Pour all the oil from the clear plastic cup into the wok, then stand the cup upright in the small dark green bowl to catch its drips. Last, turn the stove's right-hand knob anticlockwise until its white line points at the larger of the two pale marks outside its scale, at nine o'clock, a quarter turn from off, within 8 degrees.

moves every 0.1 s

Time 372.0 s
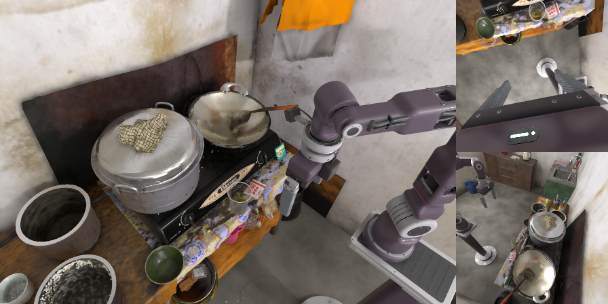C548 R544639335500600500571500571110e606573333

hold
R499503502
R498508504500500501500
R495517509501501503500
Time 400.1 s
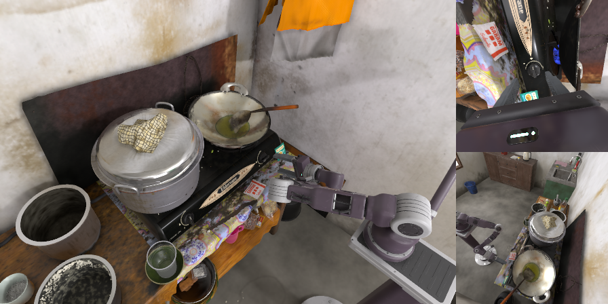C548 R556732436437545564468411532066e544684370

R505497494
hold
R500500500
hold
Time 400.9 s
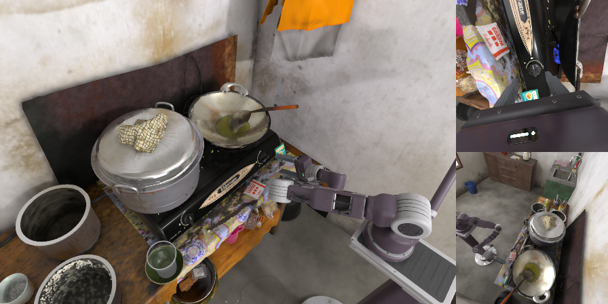C548 R557732435437545563468411532066e544684370

hold
hold
hold
hold
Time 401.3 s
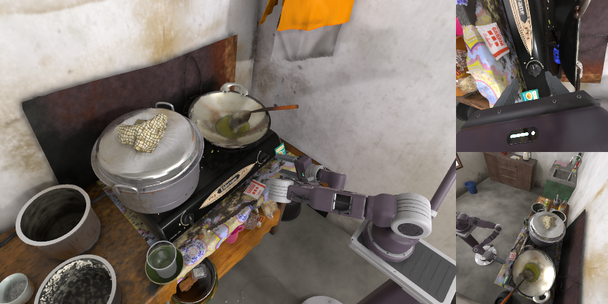C548 R557732435437545563468411532066e544684370

hold
hold
hold
hold
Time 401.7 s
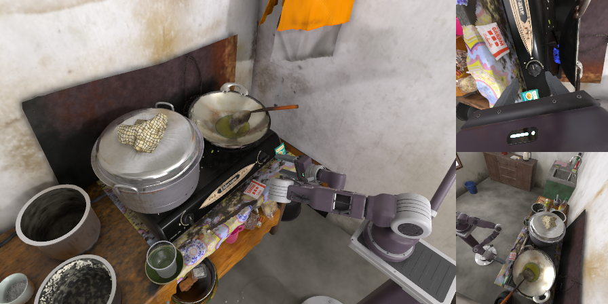C548 R557732435437545563468411532066e544684370

done
